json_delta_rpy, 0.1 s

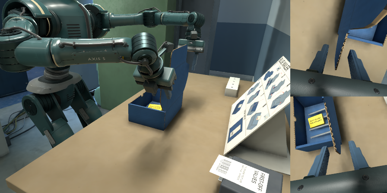R 564 -210 975, 7 64 -76, 99 -12 -1, 40. L 599 109 991, -3 -25 -97, -100 9 1, 40. Base. Camera 710 -788 1210, -30 87 -39, 94 34 2

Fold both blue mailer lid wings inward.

{"right": {"grip": 0.30}, "left": {"position": {"x": 0.1, "y": 0.0, "z": 0.6}, "grip": 0.30}}
